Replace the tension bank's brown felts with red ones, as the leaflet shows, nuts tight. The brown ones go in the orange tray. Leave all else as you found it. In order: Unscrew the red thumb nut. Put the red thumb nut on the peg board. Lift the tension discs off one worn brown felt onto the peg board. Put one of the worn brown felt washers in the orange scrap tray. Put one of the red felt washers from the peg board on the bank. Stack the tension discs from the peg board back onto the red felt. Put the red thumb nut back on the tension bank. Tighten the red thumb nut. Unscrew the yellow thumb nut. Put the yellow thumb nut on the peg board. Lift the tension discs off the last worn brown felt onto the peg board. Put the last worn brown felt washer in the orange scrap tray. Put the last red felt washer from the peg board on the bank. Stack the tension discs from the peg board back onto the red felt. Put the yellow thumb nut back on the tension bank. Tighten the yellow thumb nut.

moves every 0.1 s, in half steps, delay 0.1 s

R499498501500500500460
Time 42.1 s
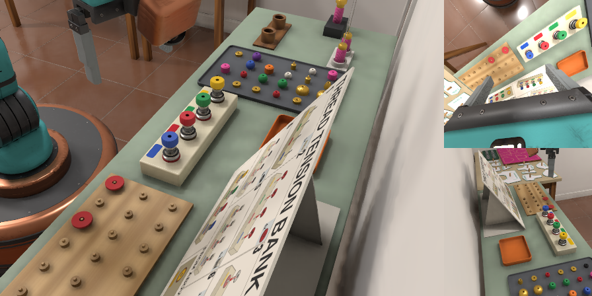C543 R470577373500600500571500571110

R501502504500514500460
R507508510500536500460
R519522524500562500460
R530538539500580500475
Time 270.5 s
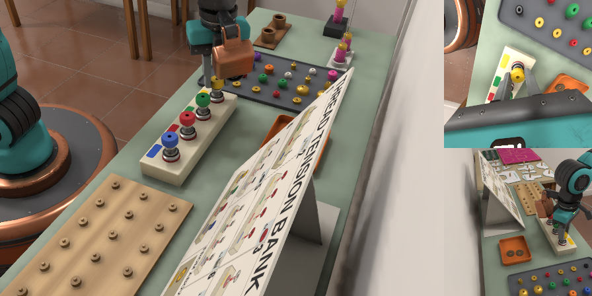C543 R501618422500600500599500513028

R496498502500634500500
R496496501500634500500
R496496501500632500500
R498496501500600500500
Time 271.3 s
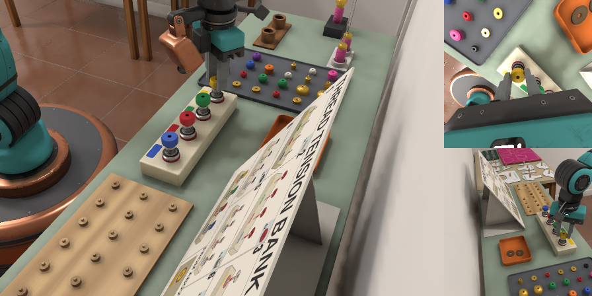C543 R501618422500600500553500415028

R497496501500500500515
R497496501500500500509
hold
hold
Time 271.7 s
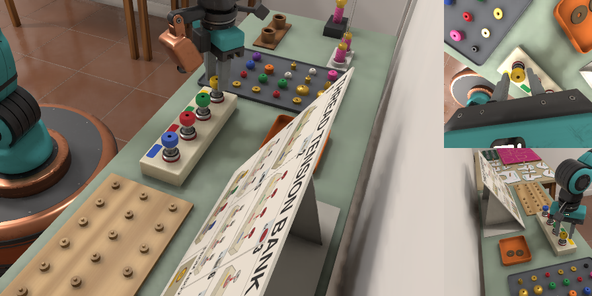C543 R501617422500600500552500415037

R498498499500496500500
R498498499500464500500
R497498501500420500500
R497498501500384500500
R497498500500368500500
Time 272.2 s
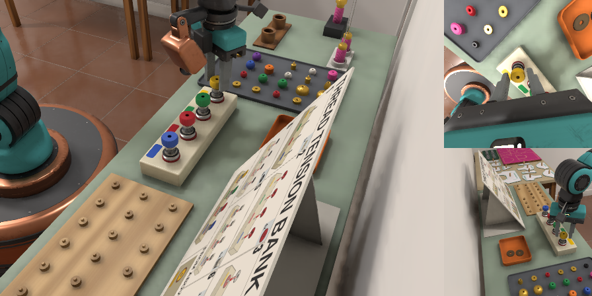C543 R501617422500600500566500425037

R498498501500366500500
R498498501500366500500
R498496501500366500500
R498496500500364498500
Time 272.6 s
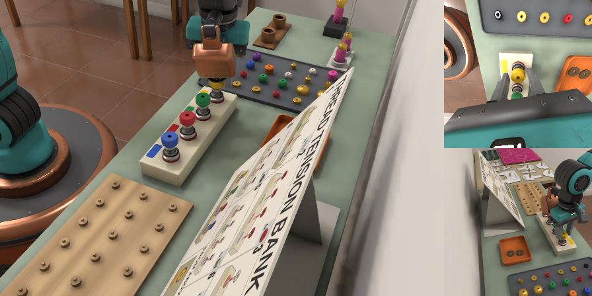C543 R501618422500600500600500493037

R498496500500364498500
R496498499501364498500
R496498500500366500500
R497498500500366500500
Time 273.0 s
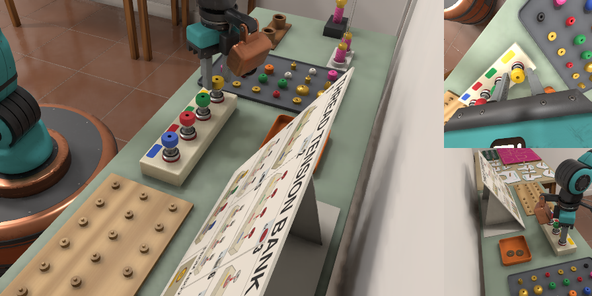C543 R501617422500600500567500574037

R498496501500366500500
R498496501500364500500
R498498499500364500500
R496498500502364500500
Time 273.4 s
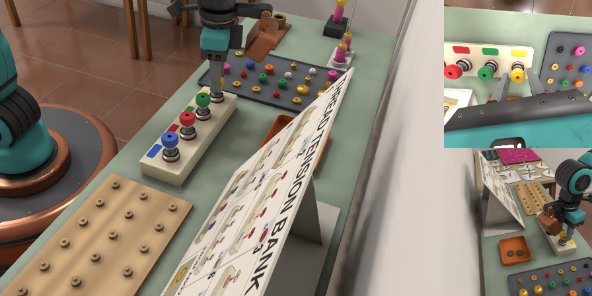C543 R501617422500600499505501600037

R496498499502366500500
R498498499502366501500
R498496499500366500500
R499498499500364500500
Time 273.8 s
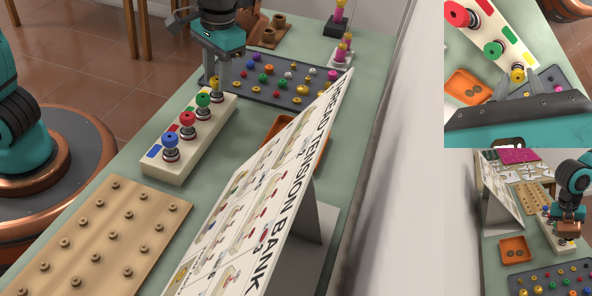C543 R501618422500600500425500566037

R497496500500364500500
R498498501500364500500
R498498500500366500500
R498498502500366500500
